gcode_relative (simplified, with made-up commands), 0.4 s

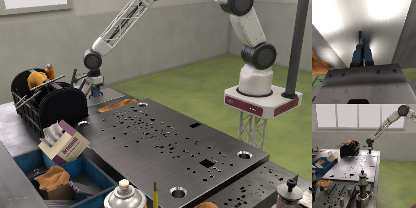R 871 -395 25, 0 0 -100, 0 -100 0, 7. Camera 1603 1054 632, -57 -72 -39, -78 62 -2

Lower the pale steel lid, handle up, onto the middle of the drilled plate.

G91 G1 X0.0 Y1.5 Z23.2 A0.0 B0.0 C0.0 S1.3
